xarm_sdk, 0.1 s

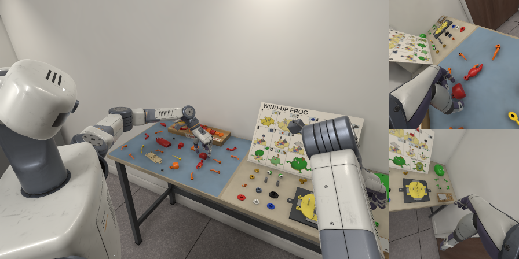R 633 -129 289, 0 0 -100, 100 0 0, 96, tips 15 -12 123, 21 106 124, 4 106 125, -13 107 122, -28 104 102. L 524 523 27, 0 1 -100, -61 79 1, 36, tips 15 -11 124, 16 -82 125, 6 -44 74, -10 -40 66, -22 -39 59. Base. Camera 228 -386 685, 24 85 -48, 96 -29 -3
right.set_servo_cartesian([632.7, -128.7, 288.8, 180.0, 0.0, 90.0])
right.set_gripper_position(850)
right.move_thumb(14.9, -12.0, 123.1)
right.move_index(21.1, 105.6, 124.2)
right.move_middle(3.9, 106.3, 125.3)
right.move_ring(-12.5, 106.7, 121.6)
right.move_little(-28.1, 104.4, 102.2)
left.set_servo_cartesian([524.0, 523.0, 26.5, 179.6, 0.3, -142.2])
left.set_gripper_position(322)
left.move_thumb(15.3, -11.5, 123.9)
left.move_index(15.5, -82.0, 125.2)
left.move_middle(5.8, -43.7, 74.3)
left.move_ring(-9.9, -40.4, 65.8)
left.move_little(-21.6, -38.9, 59.2)
base.move(0.0, 0.0, 0.0)

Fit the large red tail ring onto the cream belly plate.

right.set_servo_cartesian([633.0, -128.6, 288.7, 180.0, 0.0, 90.0])
left.set_servo_cartesian([523.5, 522.1, 17.5, 179.6, 0.3, -142.1])
left.move_thumb(15.4, -12.4, 123.9)
left.move_index(15.5, -82.1, 125.3)
left.move_middle(5.8, -43.7, 74.4)
left.move_ring(-9.9, -40.6, 65.7)
left.move_little(-21.0, -39.1, 58.9)
base.move(-0.1, 0.0, 0.0)
